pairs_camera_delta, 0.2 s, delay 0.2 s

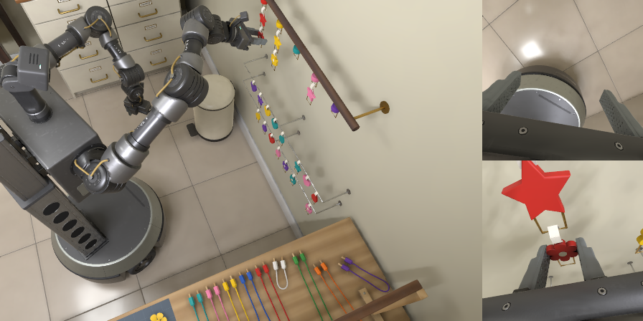R 70 -445 1371, 79 -8 61, 40 82 -42, 37. L -470 -207 1799, -4 47 88, 93 34 -14, 110. Base. Camera 2085, 4 -47 -88

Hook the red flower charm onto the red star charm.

R: position x=-1 y=+1 z=+1 grip=+15 | base forward=+0 left=+0 turn_left=+0.0
